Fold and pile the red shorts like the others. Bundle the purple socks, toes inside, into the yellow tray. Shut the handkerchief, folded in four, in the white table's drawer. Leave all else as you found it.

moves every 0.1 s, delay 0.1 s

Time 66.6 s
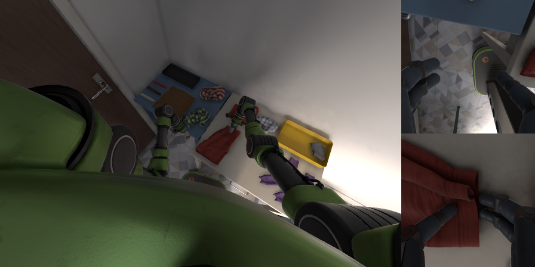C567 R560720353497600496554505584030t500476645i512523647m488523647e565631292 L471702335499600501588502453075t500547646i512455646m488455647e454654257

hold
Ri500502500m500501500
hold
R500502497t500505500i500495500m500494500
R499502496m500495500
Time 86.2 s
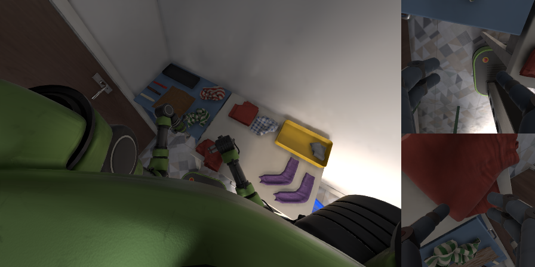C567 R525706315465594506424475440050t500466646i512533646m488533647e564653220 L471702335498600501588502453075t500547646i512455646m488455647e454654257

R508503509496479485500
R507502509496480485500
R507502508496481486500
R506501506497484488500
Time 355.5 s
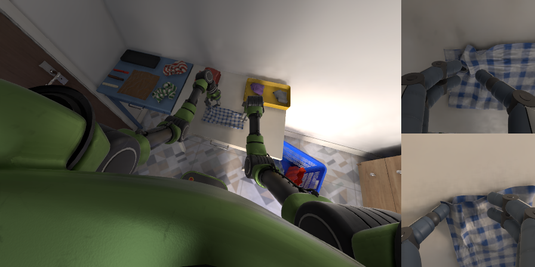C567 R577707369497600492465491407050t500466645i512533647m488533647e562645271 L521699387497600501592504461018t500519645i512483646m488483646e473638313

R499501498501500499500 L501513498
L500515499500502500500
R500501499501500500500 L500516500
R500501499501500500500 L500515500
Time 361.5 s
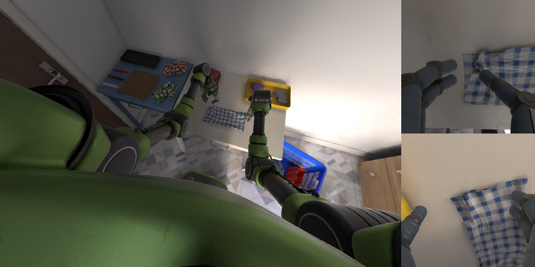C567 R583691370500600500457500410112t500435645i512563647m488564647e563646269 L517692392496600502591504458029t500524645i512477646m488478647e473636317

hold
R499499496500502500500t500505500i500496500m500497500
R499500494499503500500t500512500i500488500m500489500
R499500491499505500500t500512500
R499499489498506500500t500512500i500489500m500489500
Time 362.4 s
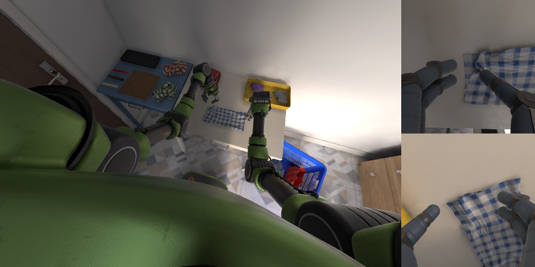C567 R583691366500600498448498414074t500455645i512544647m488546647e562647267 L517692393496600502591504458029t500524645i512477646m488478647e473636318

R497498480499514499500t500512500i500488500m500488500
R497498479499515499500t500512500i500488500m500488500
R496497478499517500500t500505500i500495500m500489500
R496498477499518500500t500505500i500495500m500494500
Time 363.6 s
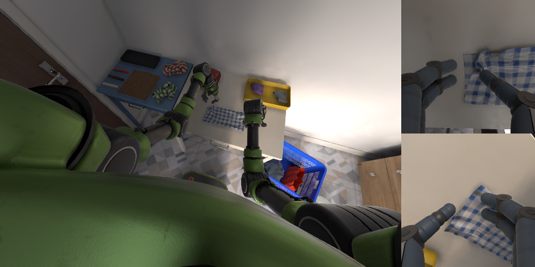C567 R579689346501600502408501460034t500474645i512525647m488525646e558652254 L517692393496600502591504458029t500524645i512477646m488478647e473635318

R492496481509524499500
R492495482510523500500
R492496483510522500500
R493496485510521500500
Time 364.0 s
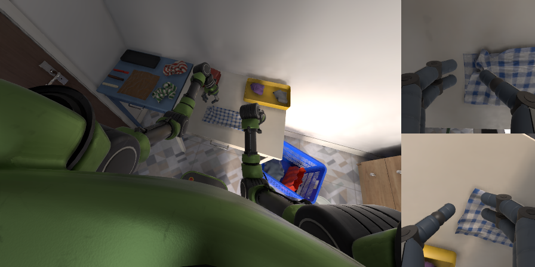C567 R577688340503599511401505485034t500474645i512525647m488525646e557654248 L517692393496600502591504458029t500524645i512477646m488478647e473635318

R493497486511520500500
R493497488512520500500
R492498488512519501500
R492498490513518501500
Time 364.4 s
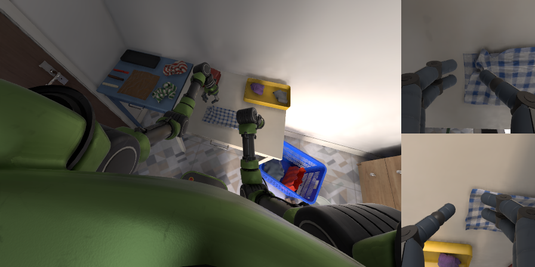C567 R575687337506598520400505506034t500474645i512525647m488525646e557655242 L517692393496600502591504458029t500524645i512477646m488478647e473635318

R492499491513516502500
R491499492514516502500
R490500493513515503500
R489500493513514504500
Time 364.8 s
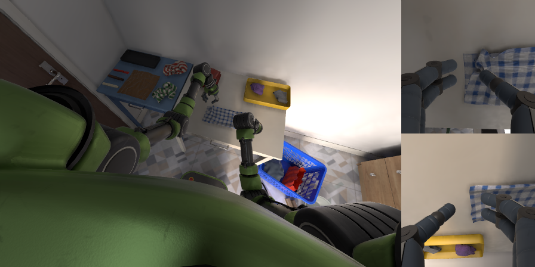C567 R575684337510594534404501527034t500474645i512525647m488525646e560653239 L520689395496600502591504459029t500524645i512477646m488478647e476633320

R487501493513514505500
R486502493513513506500
R484502492513513507500
R483503491512513509500
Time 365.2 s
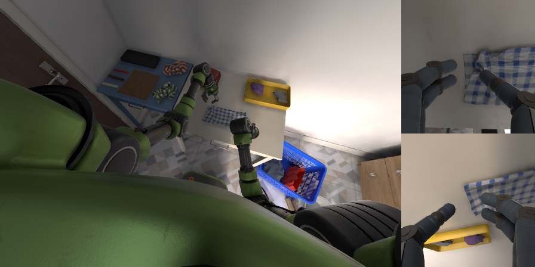C567 R571684335512588545409491541034t500474645i512525647m488525646e561653234 L520689395496600502591504459029t500524645i512477646m488478647e476633320

R482504490511513510500
R482504489510513511500
R481504489510512511500
R481505488509513512500
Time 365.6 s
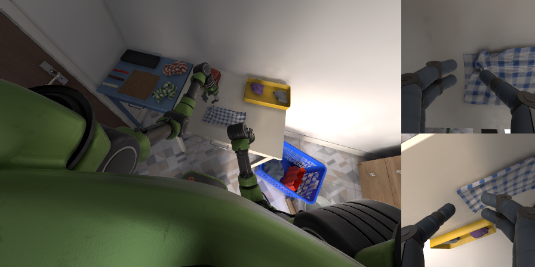C567 R566685333511583554418477552034t500474645i512525647m488525646e562653228 L520689395496600502591504459029t500524645i512477646m488478647e476633320

R480505487508513512500
R480506485507513512500
R481506484506513512500
R481506483505513512500
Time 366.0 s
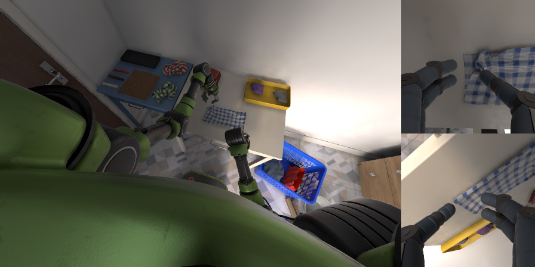C567 R560686330509579560428463559034t500474645i512525647m488525646e563653223 L520689395496600502591504459029t500524645i512477646m488478647e476633320

R482506483505513512500
R483506482504514512500
R484507481504514511500
R485507481503514510500
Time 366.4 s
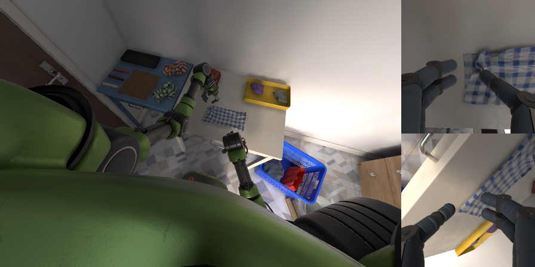C567 R555689325508577564443451566034t500474645i512525647m488525646e565652219 L520689395496600502591504459029t500524645i512477646m488478647e476633320

R487507480502514509500
R489507480502515508500
R491507479502515506500
R493507478502515505500
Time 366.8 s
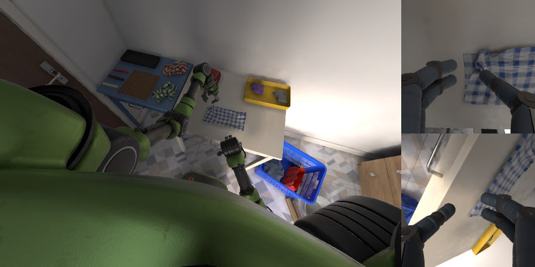C567 R550691318511575565461443573034t500474645i512525647m488525646e567651215 L520689395496600502591504459029t500524645i512477646m488478647e476633320

R496506479502515503500
R498506479502515503500
R498507481504515502500
R497508483505514502500
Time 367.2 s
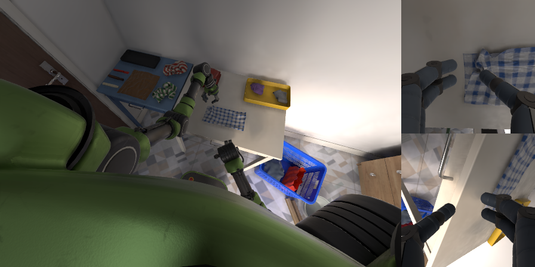C567 R548693312518575564477440576034t500474645i512525647m488525646e571650212 L520689395496600502591504459029t500524645i512477646m488478647e476633320

R494511486507513502500
R492512489508511502500
R489514492509509504500
R487515493510508505500
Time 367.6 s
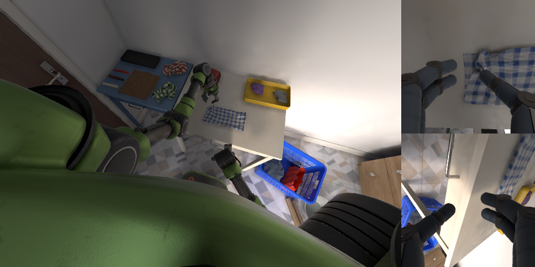C567 R547696308526571565488435575034t500474645i512525647m488525646e574649209 L520689395496600502591504459029t500524645i512477646m488478647e476633320

R485516494510507506500
R484517494510506506500
R484516494509505507500
R485516494508504507500
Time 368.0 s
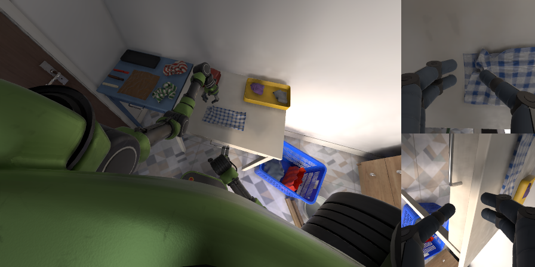C567 R543701306529565571499426568034t500474645i512525647m488525646e578649209 L520689395496600502591504459029t500524645i512477646m488478647e476633320

R486515494507503507500
R487514494507503507500
R488513494506503506500
R489512494505502506500
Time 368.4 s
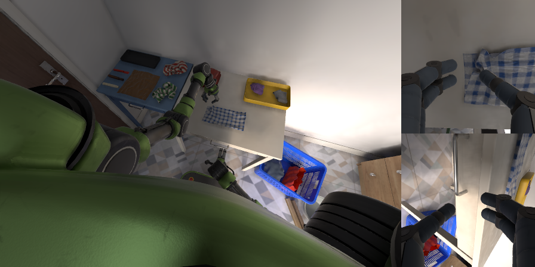C567 R539706304527561574507422562034t500474645i512525647m488525646e581648209 L520689395496600502591504459029t500524645i512477646m488478647e476633320

R490510494504502505500
R492509494504502505500
R493507495503501504500
R495506495502501504500
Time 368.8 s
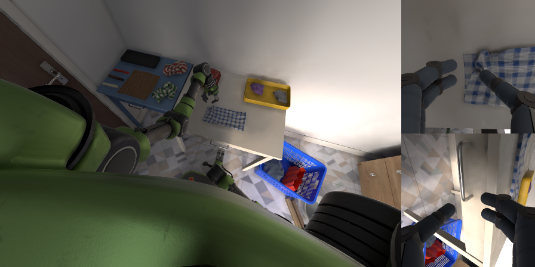C567 R535710302526558577514419557034t500474645i512525647m488525646e583648210 L520689395496600502591504459029t500524645i512477646m488478647e476633320

hold
R498502498
hold
hold
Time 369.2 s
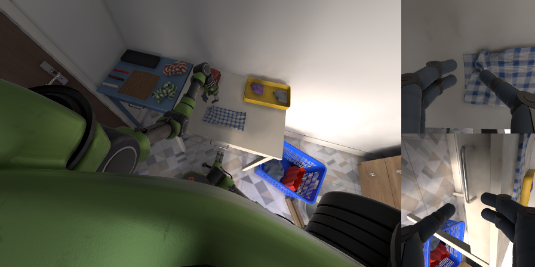C567 R534711301525558578517418555034t500474645i512525647m488525646e584647210 L520689395496600502591504459029t500524645i512477646m488478647e476633320

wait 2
R499501500501500500500
R499503500502500499500
R500505502503500499500
R500507503503500499500
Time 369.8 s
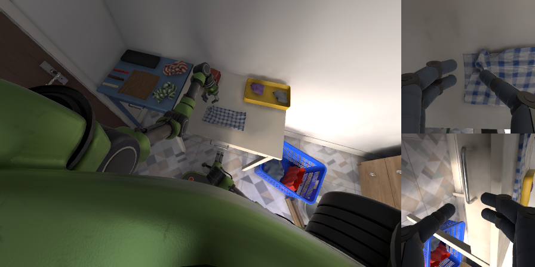C567 R534712302525557578517418555034t500474645i512525647m488525646e584647210 L520689395496600502591504459029t500524645i512477646m488478647e476633320

R500510505504500499500
R501512507504500499500
R501513509505500498500
R502514510505500498500
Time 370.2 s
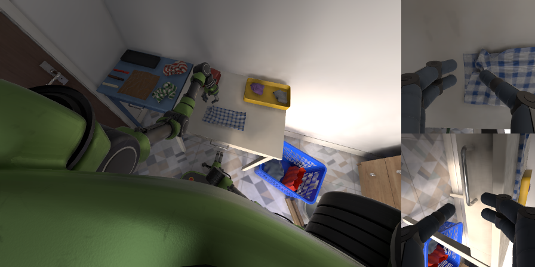C567 R534714303525554580516416551034t500474645i512525647m488525646e584648211 L520689395496600502591504459029t500524645i512477646m488478647e476633320

R502513512505500498500
R503513513505500499500
R504513514505500499500
R504513514505500499500
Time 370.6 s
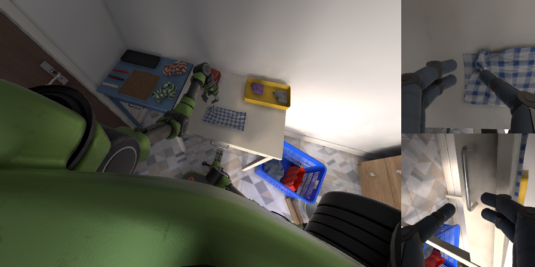C567 R535719307527549583515413547034t500474645i512525647m488525646e581649212 L520689395496600502591504459029t500524645i512477646m488478647e476633320

R504513515505500498500
R504513516505500498500
R504512517505500498500
R505512518
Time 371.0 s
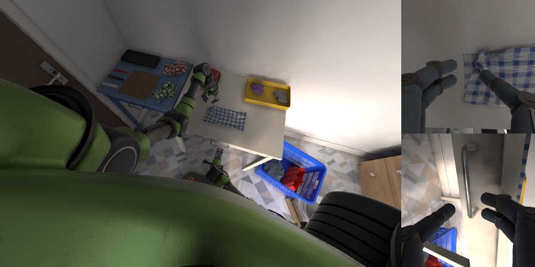C567 R536723312527544586513410542034t500474645i512525647m488525646e578650214 L520689395496600502591504459029t500524645i512477646m488478647e476633320

R505511519
R507511520
R506510521
R506509519
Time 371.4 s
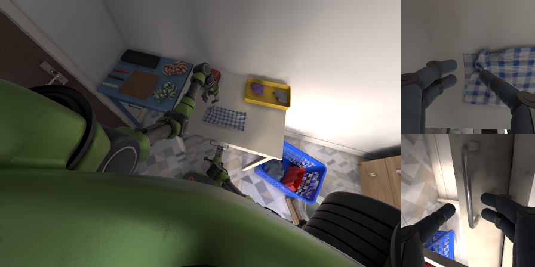C567 R538727318528541587512409539034t500474645i512525647m488525646e574651216 L520689395496600502591504459029t500524645i512477646m488478647e476633320

R505507516
R504505512
R503503507
hold
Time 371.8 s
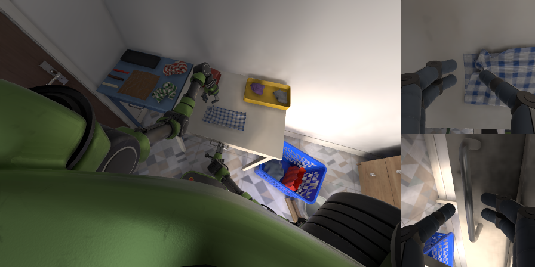C567 R540730324528541587512409539034t500474645i512525647m488525646e570652219 L520689395496600502591504459029t500524645i512477646m488478647e476633320

hold
hold
Rt500504500i500495500m500497500
Rm500496500
Rt500504500i500495500
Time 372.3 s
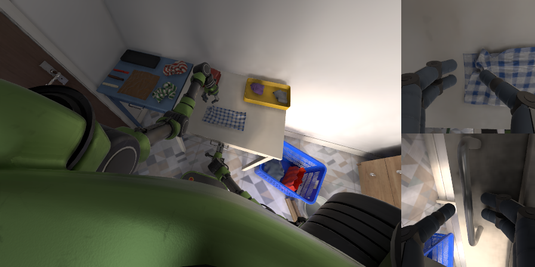C567 R540730325528541587512409539033t500475645i512524647m488524646e569652219 L520689395496600502591504459029t500524645i512477646m488478647e476633320

Rt500504501i500495500m500496501
Rt500504501i500495500m500496501
Rt500505500i500495500m500496500
Rt500506500i500494500m500494500
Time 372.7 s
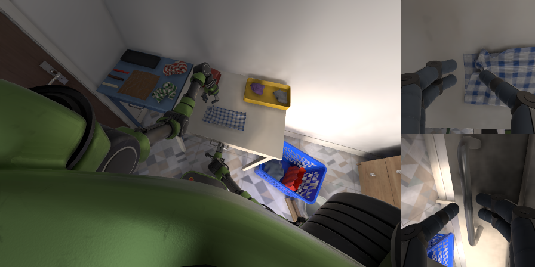C567 R540730325528541587512409539022t500480646i512518647m488520647e569652219 L520689395496600502591504459029t500524645i512477646m488478647e476633320

Rt500506500i500494500m500494500
Rt500506500i500494500m500495500
Rt500506500i500494500m500494500
Rt500506500i500494500m500494500
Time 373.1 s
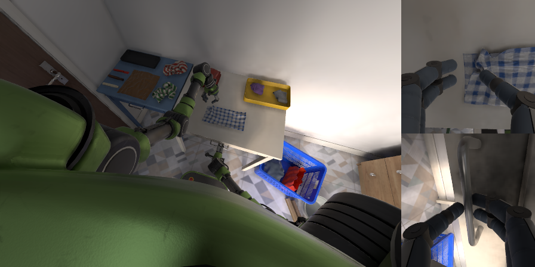C567 R540730325528541587512409539009t500487646i512511647m488514647e569652219 L520689395496600502591504459029t500524645i512477646m488478647e476633320

Rt500506500i500494500m500494500
Rm500494500
Rt500505498i500496498m500496498
Rt500512494i500491496m500491496
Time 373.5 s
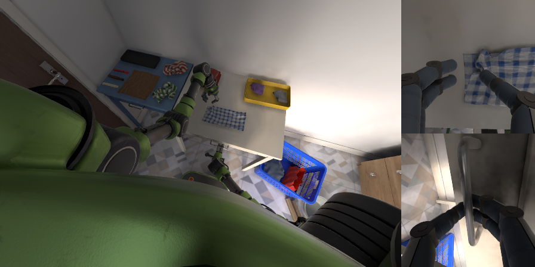C567 R540730325528541587512409539000t500493646i512505647m488507647e569652219 L520689395496600502591504459029t500524645i512477646m488478647e476633320

Rt500517491i500487494m500487494
Rt500518490i500485493m500487494
Rt500524484i500479489m500481490
Rt500526482i500478487m500479488
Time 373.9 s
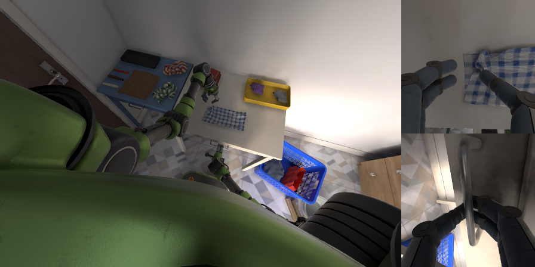C567 R540730325528541587512409539000t500498644i512502646m488503645e569652219 L520689395496600502591504459029t500524645i512477646m488478647e476633320

Rm500480488 L500499499
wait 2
R498498496
R498498494
R497498492
R496498489
R496498487m500481489
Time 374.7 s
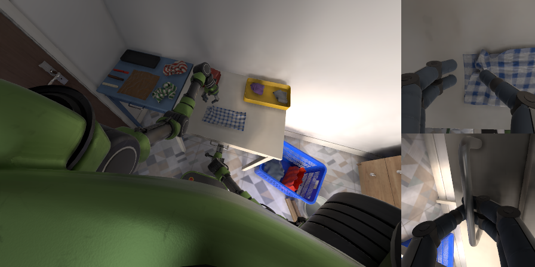C567 R537733323528541587513409539000t500499643i512501645m488501645e565654216 L517692393496600502591504458029t500524645i512477646m488478647e473635318

R496498486
hold
R497498491
hold
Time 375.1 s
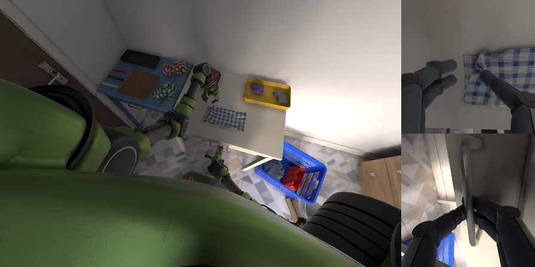C567 R536733320528541587513409539000t500499643i512501645m488502645e566654215 L517692392496600502591504458029t500524645i512477646m488478647e472635317

hold
hold
R497499492
R497500490
R496501486
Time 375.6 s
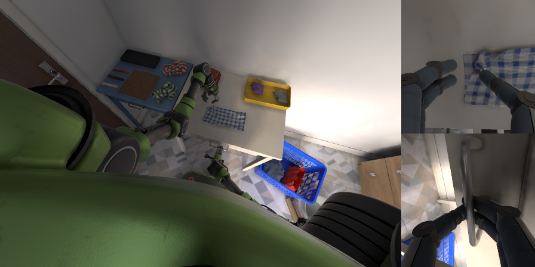C567 R536733320528541587513409539000t500499643i512501645m488502645e566654215 L517692393496600502591504458029t500524645i512477646m488478647e473635317

R495500483
R494500480499500500500
R493500477497500501500
R492500475495500502500
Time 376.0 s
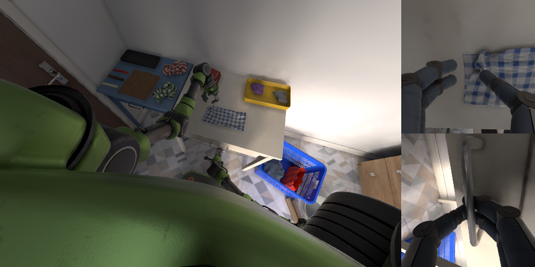C567 R535733317528541587513409539000t500499643i512501645m488502645e568654215 L517692393496600502591504458029t500524645i512477646m488478647e473635318

R491500473494500502500
R491500472494499502500
R491500472494499502500
R491500472494500502500
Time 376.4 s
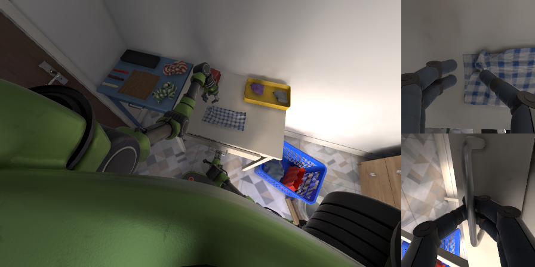C567 R532733310527547584515412545000t500500643i512502646m488502645e571653213 L517692393496600502591504458029t500524645i512477646m488478647e473635318

R491500472493500502500
R492499472493500502500
R492499472493500502500
R492499472494500501500
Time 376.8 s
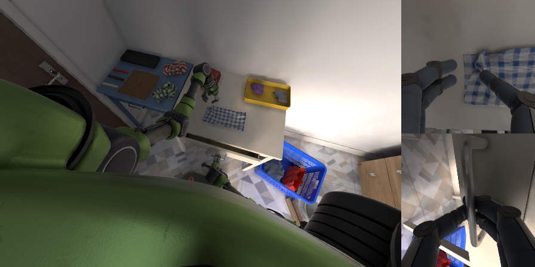C567 R530733303526553581517415551000t500500643i512502646m488502645e574652212 L517692393496600502591504458029t500524645i512477646m488478647e473635318

R491500472494500501500
R491500472494500502500
R492500472494500502500
R492499473493500502500
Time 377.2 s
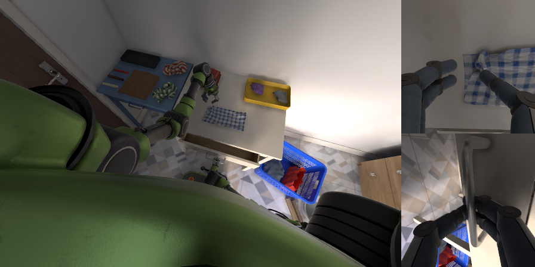C567 R528733296525559577518419556000t500500643i512502646m488503645e577652212 L517692393496600502591504458029t500524645i512477646m488478647e473635318

R492499473493500502500
R492499473493500502500
R492499472494500502500
R491500472494500502500
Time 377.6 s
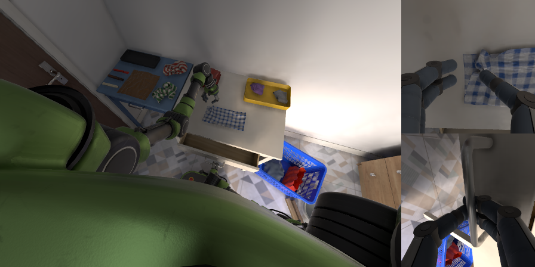C567 R526734289523565572520424562000t500501643i512502646m488503645e580651212 L517692393496600502591504458029t500524645i512477646m488478647e473635318

R492500472494500502500
R492500472493500502500
R492499473493500502500
R492499473494500501500
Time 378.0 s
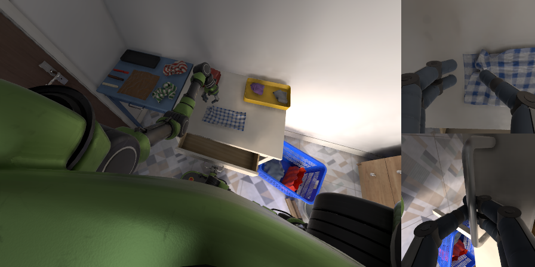C567 R523734282522570568522429567000t500501642i512502646m488503645e582651213 L517692393496600502591504458029t500524645i512477646m488478647e473635318

R492499473495500501500
R492499473496500501500
R492499474
R493499476
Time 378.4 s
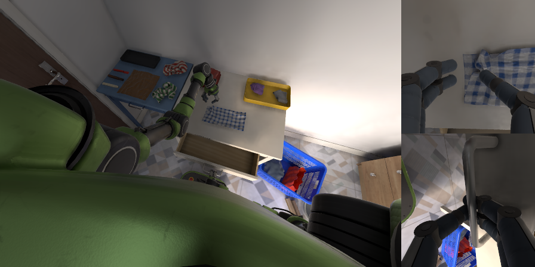C567 R521734275521574564523433570000t500501642i512502646m488503645e585650214 L517692393496600502591504458029t500524645i512477646m488478647e473635318

R494499479
R495499483
R496499486
R497499489
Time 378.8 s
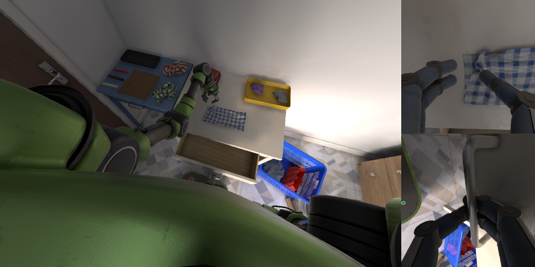C567 R520734270521574564523433571000t500502642i512502646m488503645e587650217 L517692393496600502591504458029t500524645i512477646m488478647e473635318

Rt500521485
hold
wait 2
L501499497t500503500i500497500m500496500
L503499496
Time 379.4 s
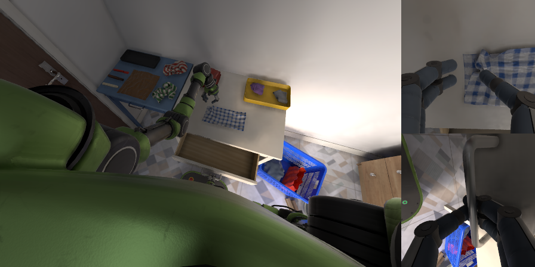C567 R519734269521575563523433571000t500502642i512502646m488503645e587650218 L517692393496600502591504458029t500524645i512477646m488478647e473635318

R498499494 L506499494500499500500m500497500
R498499493 L509499493
R498499492 L512499490500498499500
R498499492499500500500 L514499489500497499500
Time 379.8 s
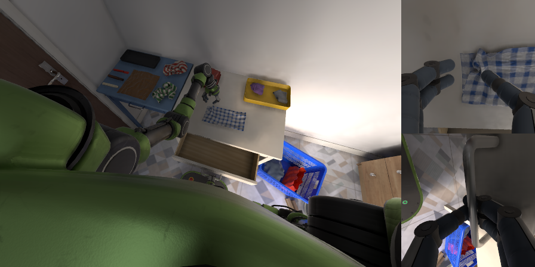C567 R519734269521575563523433571000t500502642i512502646m488503645e587650218 L519692392496600502591504459035t500527645i512474646m488474647e473636317

R498499491 L515499487500497499500
R498499491 L516500486500497499500
R497499491499500501500 L517501485500497498500
R497499491 L517501485499497498500
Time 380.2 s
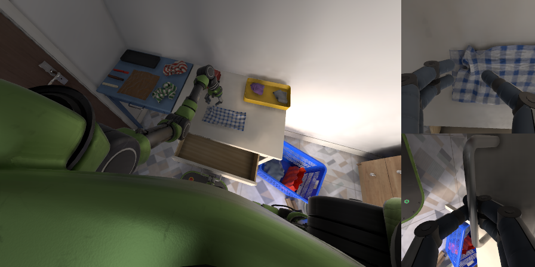C567 R519734268521575563523434572000t500502642i512502646m488503645e587650218 L523692388497600502592503461035t500527645i512474646m488474647e474637314

R497499491 L517501485499497498500
R498499491499500500500 L516501485499497499500
R498499491 L517501485500497499500
R498499491499500500500 L516502485500497499500
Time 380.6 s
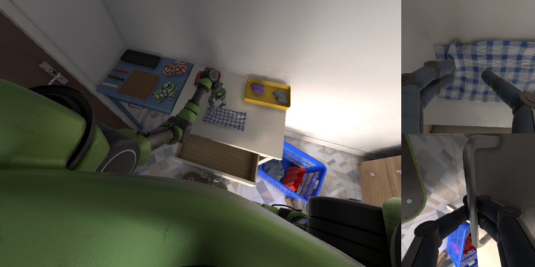C567 R518734267520576562524435572000t500502642i512502646m488503645e587650219 L529693384499600500593501464035t500527645i512474646m488474647e475639312

R497499491499500500500 L516502484500497499500
R497499491 L517503484500497499500
R497499491499500500500 L518504483500497500500
R497499491 L519506481
